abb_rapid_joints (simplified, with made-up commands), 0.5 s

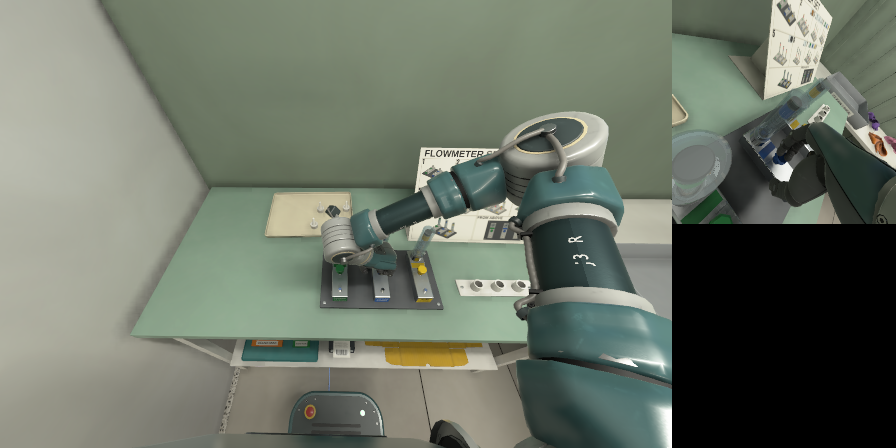R joints 100 21 -126 117 -106 94 -13, 432 -98 934, 0 0 -100, 35 -94 1, 33, tips 15 23 125, 24 70 125, 7 70 125, -10 40 66, -21 39 60. Torso joints 761. Base. Camera 131 -1 1478, 64 1 -77, 2 -100 0
MoveAbsJ [99.6,20.8,-125.7,116.6,-106.2,93.6,-12.9], v10, fine, tool0;
g_MoveTo 32.7;
Set_thumb [15.1,22.7,124.7];
Set_index [24.2,70.4,125.2];
Set_middle [6.6,70.5,125.2];
Set_ring [-9.7,40.0,66.1];
Set_little [-20.9,39.4,59.8];
Set_torso [761.2];
Set_base [0.0,0.0,0.0];

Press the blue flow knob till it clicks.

MoveAbsJ [98.0,20.4,-126.4,115.3,-107.4,92.6,-12.9], v20, fine, tool0;
g_MoveTo 33.5;
Set_thumb [15.3,22.8,124.7];
Set_index [23.2,71.0,125.9];
Set_middle [6.7,70.8,125.6];
Set_ring [-9.8,40.1,65.9];
Set_little [-20.7,39.5,59.9];
Set_base [0.2,0.0,0.0];
